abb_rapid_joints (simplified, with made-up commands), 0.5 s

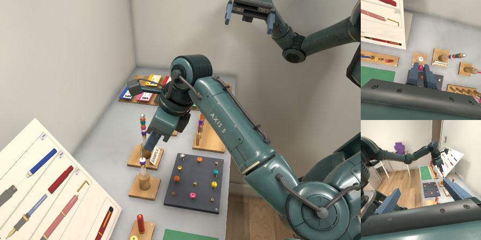R joints 40 31 -8 109 -70 88 -45, 420 -114 332, -3 96 -27, 99 7 15, 110. L joints 56 36 -40 93 45 -97 -144, 586 256 163, 41 2 -91, 5 -100 0, 14. Torso joints 413. Camera 400 700 593, 20 -77 -61, -96 -26 1
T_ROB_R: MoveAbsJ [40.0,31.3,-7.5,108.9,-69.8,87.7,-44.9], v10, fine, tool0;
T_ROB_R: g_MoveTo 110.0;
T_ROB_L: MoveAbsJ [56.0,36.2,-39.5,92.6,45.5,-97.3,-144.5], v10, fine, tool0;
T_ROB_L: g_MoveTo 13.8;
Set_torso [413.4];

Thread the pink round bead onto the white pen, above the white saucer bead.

T_ROB_L: MoveAbsJ [57.1,35.1,-40.1,89.6,44.9,-96.1,-145.6], v30, fine, tool0;
T_ROB_L: g_MoveTo 0.0;
